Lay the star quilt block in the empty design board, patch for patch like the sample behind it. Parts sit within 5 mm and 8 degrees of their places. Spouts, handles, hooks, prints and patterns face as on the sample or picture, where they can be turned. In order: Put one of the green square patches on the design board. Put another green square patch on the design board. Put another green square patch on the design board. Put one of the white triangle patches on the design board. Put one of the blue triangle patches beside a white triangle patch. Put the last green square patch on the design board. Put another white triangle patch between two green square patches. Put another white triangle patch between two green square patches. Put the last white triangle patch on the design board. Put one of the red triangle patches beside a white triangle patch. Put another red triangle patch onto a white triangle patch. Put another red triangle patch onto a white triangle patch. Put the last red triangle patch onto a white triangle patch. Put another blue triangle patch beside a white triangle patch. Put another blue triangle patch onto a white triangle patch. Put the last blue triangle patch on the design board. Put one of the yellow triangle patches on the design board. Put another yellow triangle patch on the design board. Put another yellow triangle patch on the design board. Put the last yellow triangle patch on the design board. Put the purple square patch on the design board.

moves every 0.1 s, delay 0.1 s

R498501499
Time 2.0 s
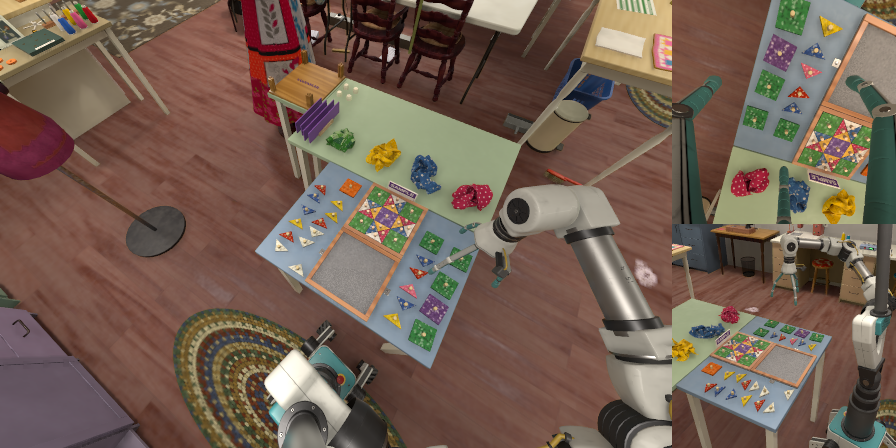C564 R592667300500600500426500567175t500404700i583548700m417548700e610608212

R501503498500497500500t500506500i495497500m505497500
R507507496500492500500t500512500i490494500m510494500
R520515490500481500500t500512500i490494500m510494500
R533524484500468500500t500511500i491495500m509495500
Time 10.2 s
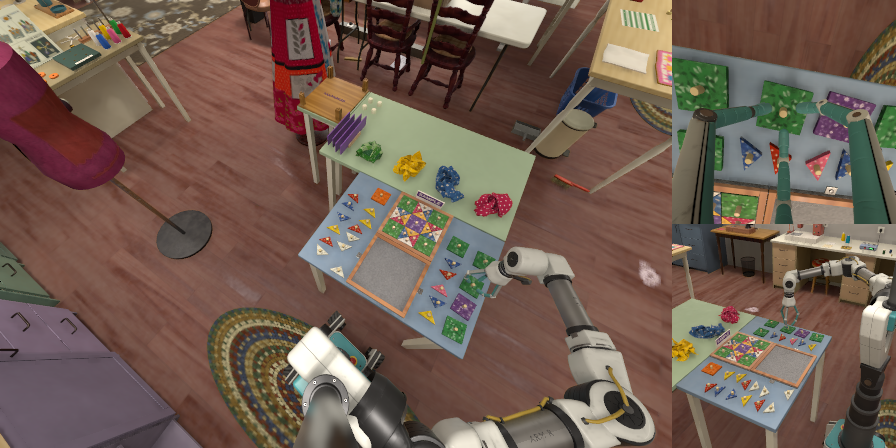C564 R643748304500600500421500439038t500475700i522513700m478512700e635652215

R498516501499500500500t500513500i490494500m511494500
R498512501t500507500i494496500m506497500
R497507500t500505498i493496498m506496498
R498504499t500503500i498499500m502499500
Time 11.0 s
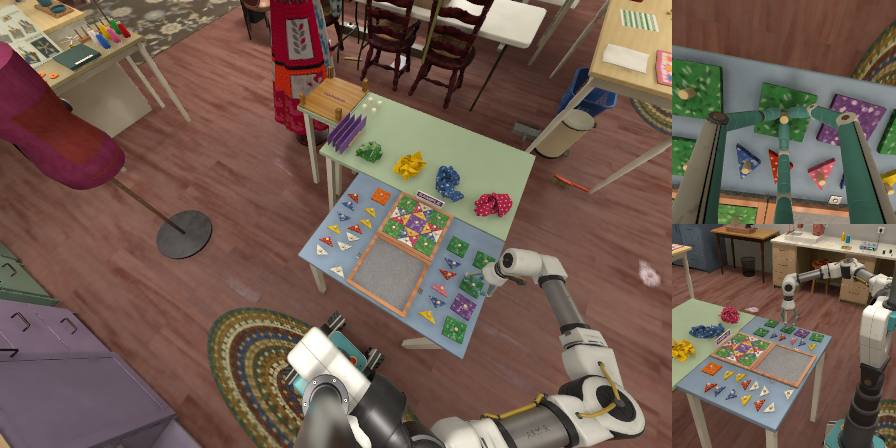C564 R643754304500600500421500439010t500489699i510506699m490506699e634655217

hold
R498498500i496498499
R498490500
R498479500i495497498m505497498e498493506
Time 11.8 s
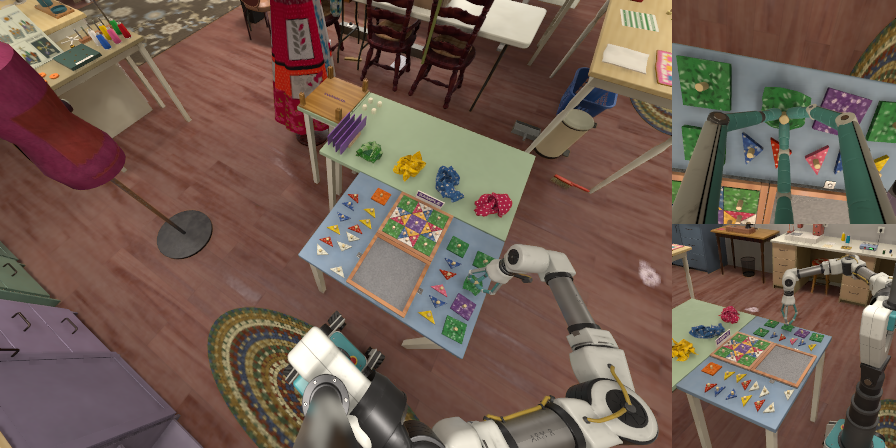C564 R642744305500600500421500439009t500490699i510505699m491506699e634650216

R450484503
R441493505500499500500
R436499505
R435500505500499500500
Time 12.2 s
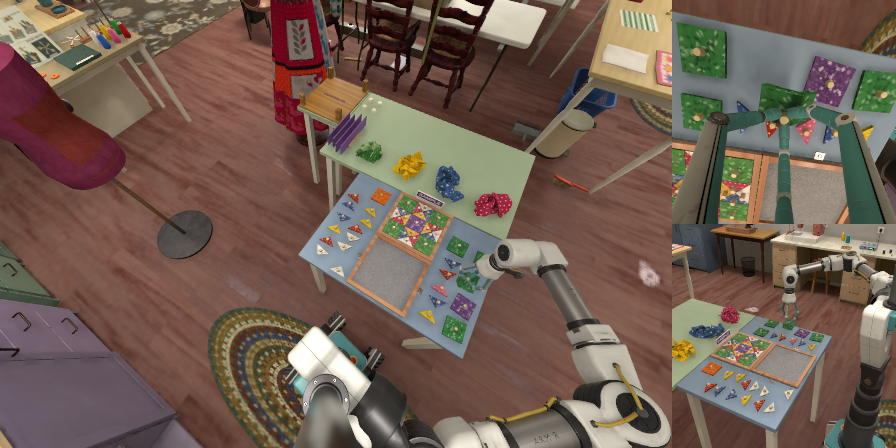C564 R627736306500600500421500438008t500490699i510505699m491506699e634645217

R436500504e493499526
R435500504500499501500e492498527
R435500504500498501500
R435500504
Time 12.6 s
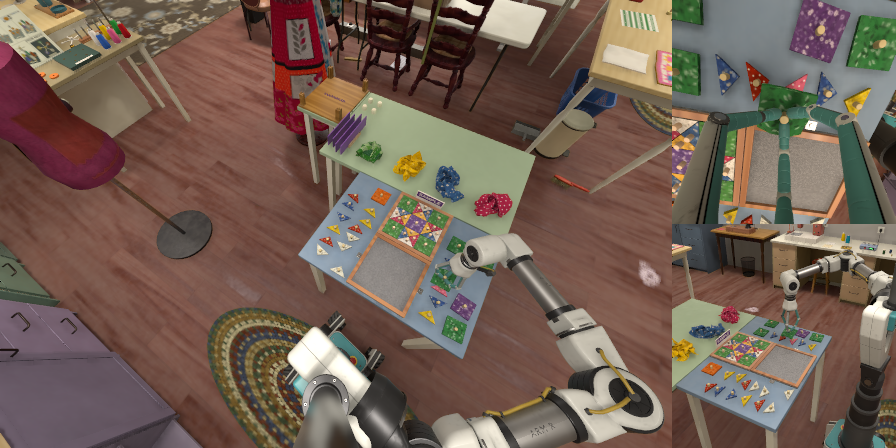C564 R605736307501600500422501438008t500490699i510505699m491506699e632643223

R435500504
R435501505500499500500i495498499m505496498
R435501505
R435501505500499501500
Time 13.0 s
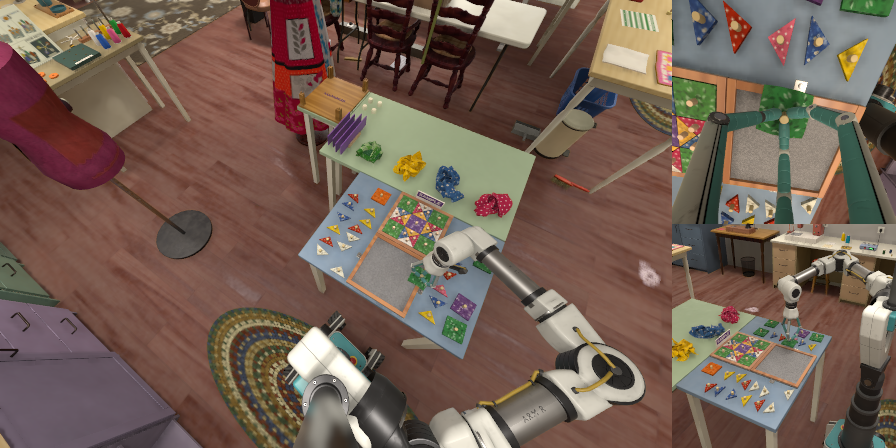C564 R583735308500600500423500436008t500490699i510505699m491506699e628641234

R435501504
R436501504500499501500
R435500504500498500500e473501540
R436501504e470500540
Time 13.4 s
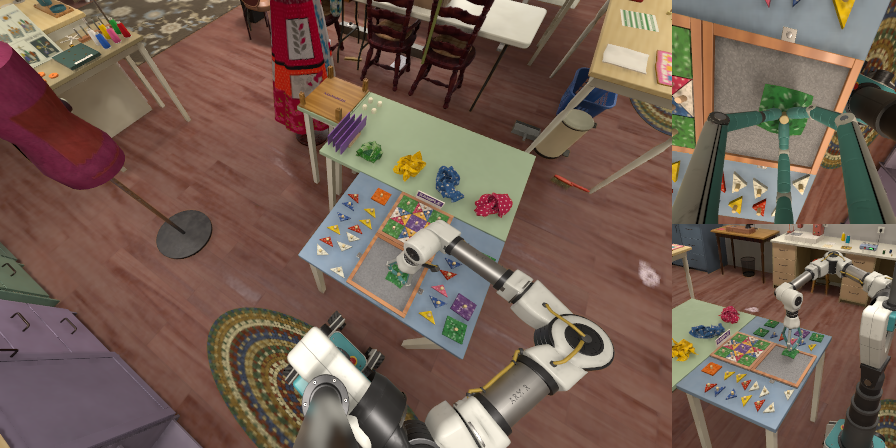C564 R561736310500600500424500435008t500490699i509505699m490505699e620641247

R439504504
R446509503
R458514502500499500500
R472518501
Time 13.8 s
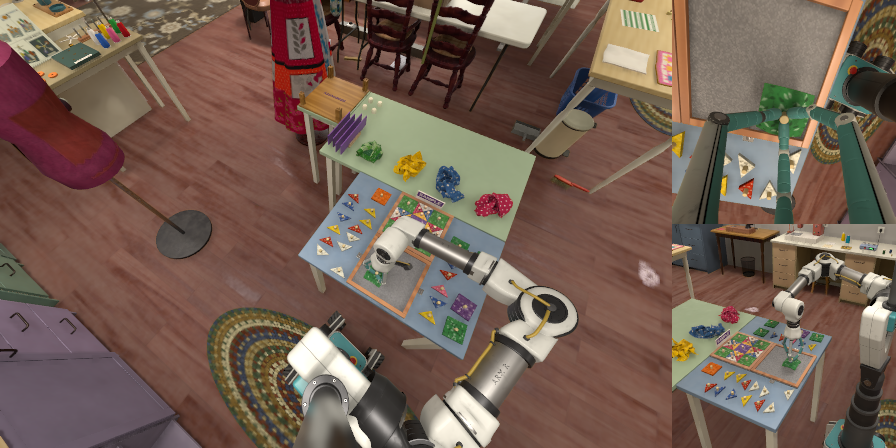C564 R541736311500600500425500434008t500490699i509505699m490505699e609640261

R484518500
R493515500
R498509500
hold
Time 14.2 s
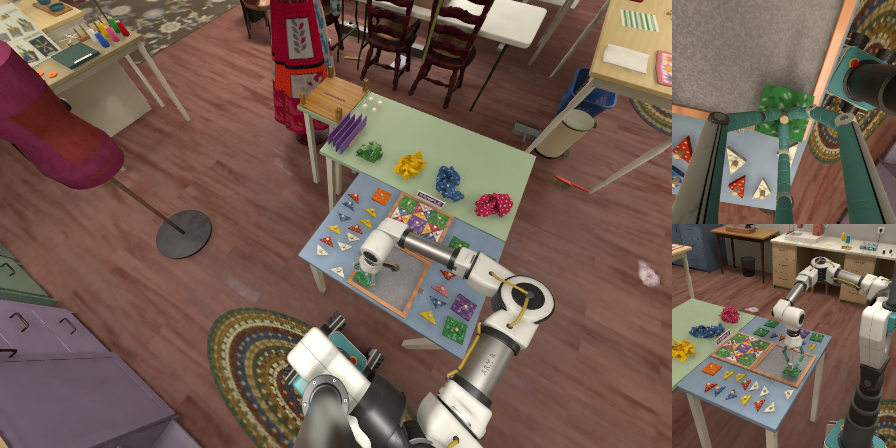C564 R534742311500600500425500434008t500490699i509505699m490505699e605643266

hold
hold
hold
hold
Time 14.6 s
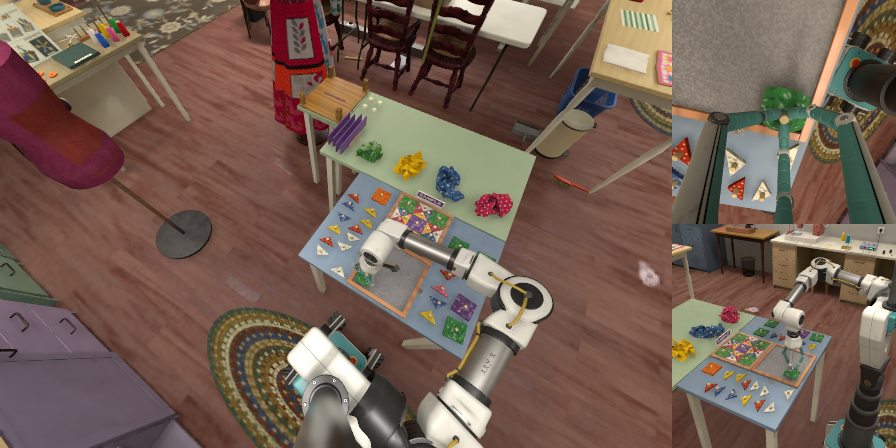C564 R534743311500600500425500434008t500490699i509505699m490505699e605644266

R498502500
hold
hold
hold
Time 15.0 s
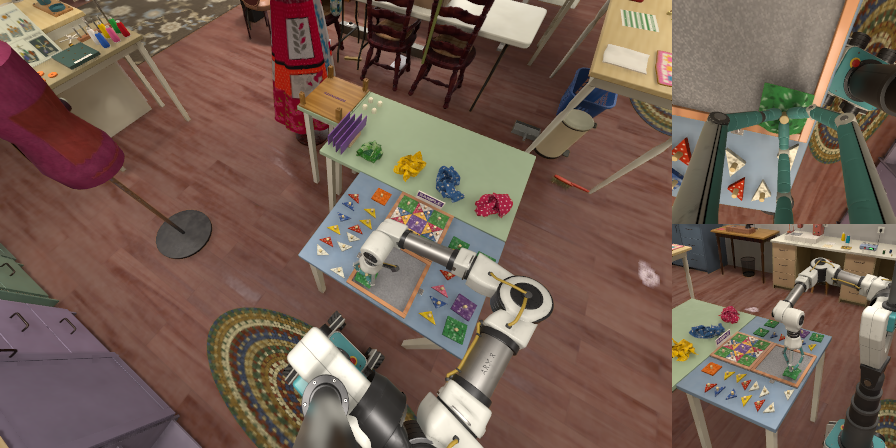C564 R534743311500600500425500434008t500490699i509505699m490505699e605644266

R498508500
R498514500
R498519500
R498518500
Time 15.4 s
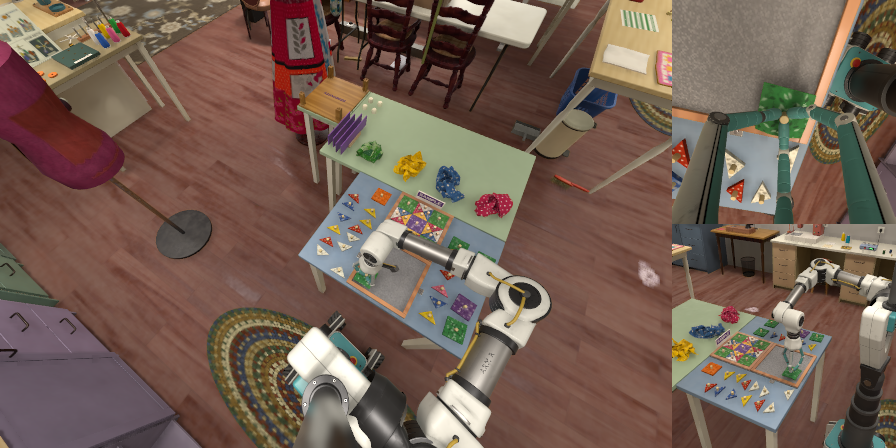C564 R534744311500600500425500434008t500490699i509505699m490505699e605645267

R497516500
R496513499
hold
hold
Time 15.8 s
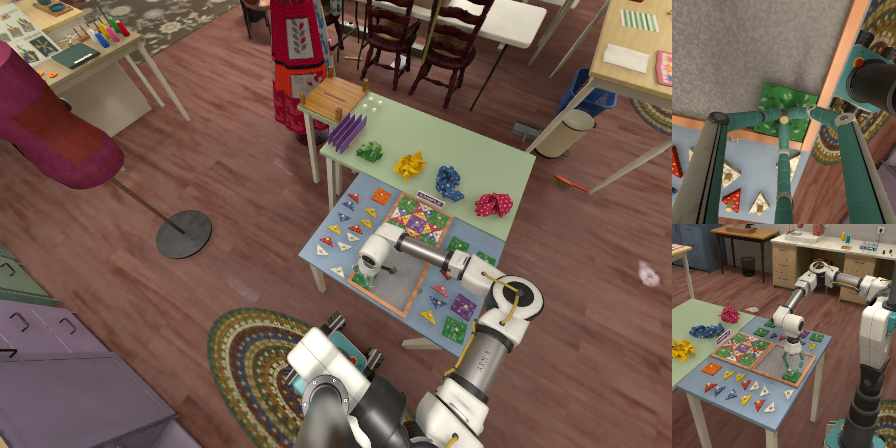C564 R533750311500600500425500434008t500490699i509505699m490505699e604649267

hold
R498502500t500503499i496498498m504497498
Rt500501500i499499500m501499500
R499501500t500499500i501500500m499500500
R499499500t500498500i501501500m499501500
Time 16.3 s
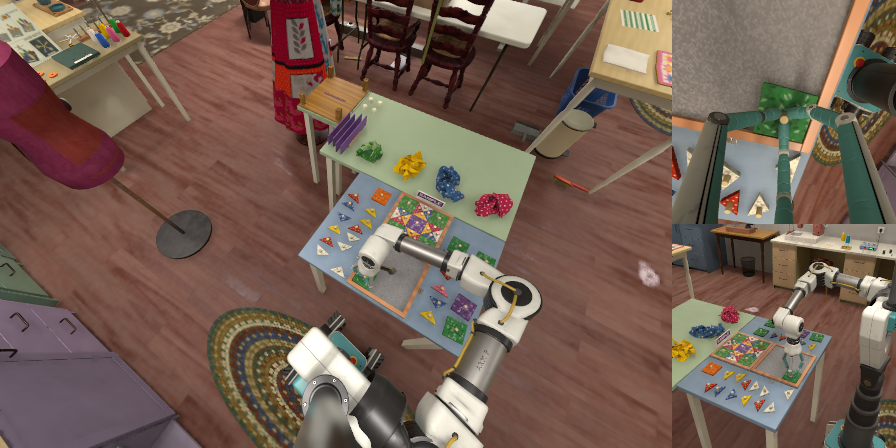C564 R533751311500600500425500434009t500489699i510505699m490505699e604649268

R499492500t500498500i502501500m498501500
R501485500t500498500i502502500m498501500
R509480503t500494500i505503500m495503500
R519480506t500489500i509505500m491506500
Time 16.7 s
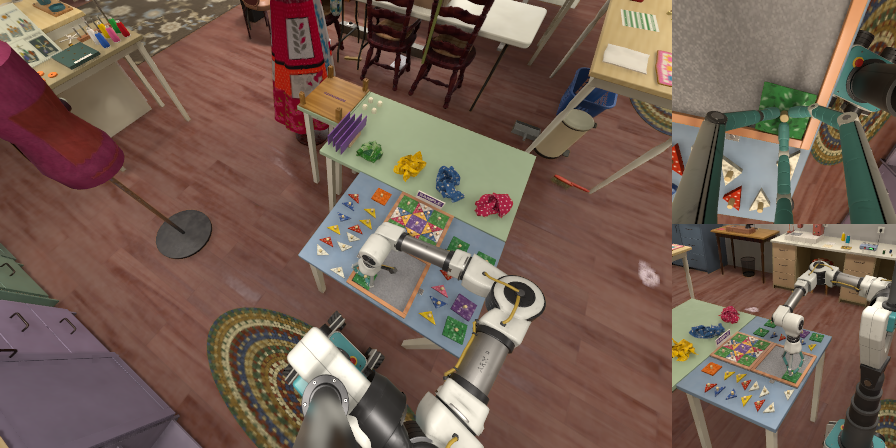C564 R534748311500600500425500434015t500487699i512507699m488507699e604648267

R534485512t500490500i509505500m491505500
R546491516500499500500t500494500
R555497518
R559500518
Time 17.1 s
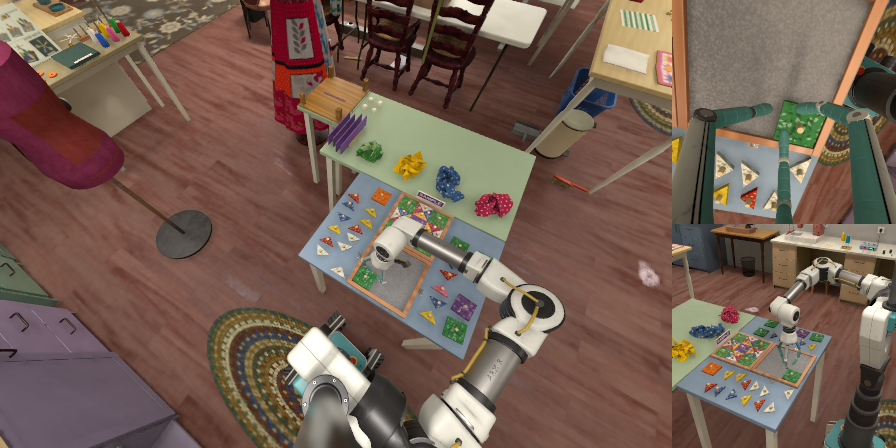C564 R546743316500600500426500433037t500475699i522512699m478512699e610645261

R560501519500499500500
R560501519
R560500519500498499500e512507485
R560500519e509506488
